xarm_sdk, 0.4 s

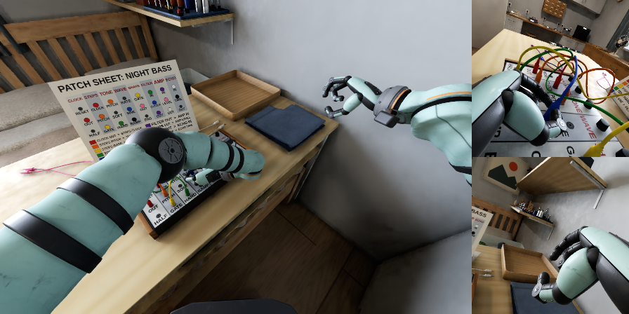R 545 -240 1097, 44 52 -73, 83 6 55, 13, tips 14 22 91, 14 57 91, 5 37 62. L 524 125 871, 57 71 -41, 78 -63 0, 0, tips 17 -29 90, 16 -47 92, 6 -37 53. Base. Head -3 38. Camera 170 -6 1323, 67 -4 -74, -5 -100 1
right.set_servo_cartesian([544.9, -239.8, 1097.2, 143.1, -24.3, 110.9])
right.set_gripper_position(134)
right.move_thumb(14.2, 21.7, 90.7)
right.move_index(14.2, 57.3, 91.3)
right.move_middle(5.2, 36.8, 62.2)
left.set_servo_cartesian([524.4, 124.8, 870.6, 179.5, -65.7, 51.5])
left.set_gripper_position(4)
left.move_thumb(16.7, -29.3, 90.1)
left.move_index(15.6, -47.1, 91.9)
left.move_middle(5.6, -37.4, 52.9)
base.move(0.0, 0.0, 0.0)
head.move(-2.7, 37.6)

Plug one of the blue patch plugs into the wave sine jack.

right.set_servo_cartesian([545.0, -240.2, 1097.2, 143.1, -24.3, 110.9])
right.set_gripper_position(136)
right.move_thumb(13.9, 21.5, 90.0)
right.move_index(13.9, 57.1, 91.2)
right.move_middle(5.2, 36.9, 62.4)
left.set_servo_cartesian([524.6, 123.5, 872.0, 179.6, -65.7, 51.4])
left.set_gripper_position(2)
left.move_thumb(17.4, -47.3, 79.5)
left.move_index(19.4, -29.5, 79.3)
left.move_middle(5.7, -37.9, 52.3)
head.move(-2.6, 37.5)
